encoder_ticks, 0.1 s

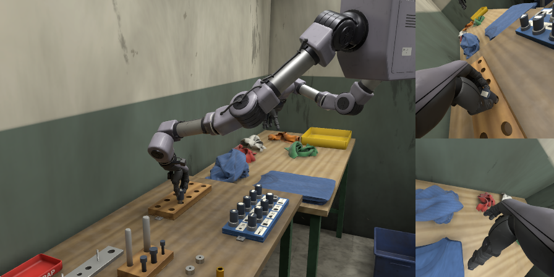R joints 31 -10 76 163 78 -167, 623 -92 207, -13 -1 -99, 97 -19 -12, 96, tips 15 -12 123, 26 105 124, 5 106 125, -16 106 122, -40 102 103. L joints 19 41 47 78 -76 -95, 413 548 73, 0 0 -100, -54 84 0, 21, tips 15 -27 124, 22 -63 126, 5 -62 125, -11 -40 59, -27 -37 54. Torso joints 678. Base. Camera -702 1149 585, 82 -53 -24, -54 -84 0
2396,1937,2908,3900,2931,143,96,15,-12,123,26,105,124,5,106,125,-16,106,122,-40,102,103,2264,2519,2578,2939,1185,962,21,15,-27,124,22,-63,126,5,-62,125,-11,-40,59,-27,-37,54,678,0,0,2048

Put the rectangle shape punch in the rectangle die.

2395,1937,2909,3900,2931,142,96,15,-12,123,26,105,124,5,106,125,-16,106,122,-40,102,103,2155,2573,2766,2996,1205,1088,6,17,-47,118,21,-50,122,5,-54,122,-11,-41,58,-27,-38,53,678,0,0,2048
